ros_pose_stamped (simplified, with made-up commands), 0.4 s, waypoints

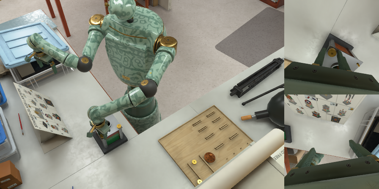R 408 -398 1122, 0 0 -100, 0 -100 0, 110. L 565 101 958, 0 0 -100, -17 -98 0, 38. Base. Camera 1028 661 2142, -54 -33 -77, -50 87 -2
right_pose: {position: {x: 0.4080, y: -0.3985, z: 1.1217}, orientation: {x: -1.000, y: 0.000, z: 0.000, w: 0.000}}
right_gripper: {position: 0.1100}
left_pose: {position: {x: 0.5647, y: 0.1008, z: 0.9582}, orientation: {x: 0.996, y: -0.087, z: 0.001, w: 0.001}}
left_gripper: {position: 0.0378}
base: {forward: 0.0000, left: 0.0000, turn_left: 0.000}

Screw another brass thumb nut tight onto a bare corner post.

right_pose: {position: {x: 0.4080, y: -0.3984, z: 1.1217}, orientation: {x: -1.000, y: 0.000, z: 0.000, w: 0.000}}
left_pose: {position: {x: 0.5651, y: 0.0997, z: 0.9582}, orientation: {x: 0.935, y: 0.355, z: 0.001, w: 0.001}}
